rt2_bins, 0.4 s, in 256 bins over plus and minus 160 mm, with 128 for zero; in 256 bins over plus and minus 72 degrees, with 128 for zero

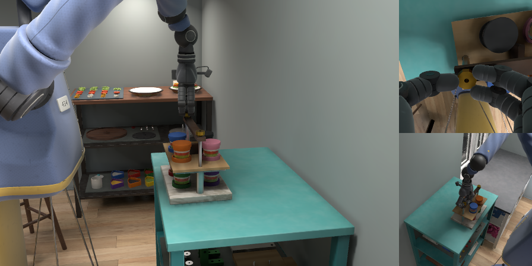R 538 63 213, 1 -1 -100, -9 -100 1, 16, tips 0 -20 158, 15 18 160, -15 18 159. Base. Camera 454 -1282 530, 9 96 -27, 100 -9 0

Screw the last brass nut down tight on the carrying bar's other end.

0 129 127 128 128 127 55 253 128 128 128 128 128 128 128 128 128 128 128 128
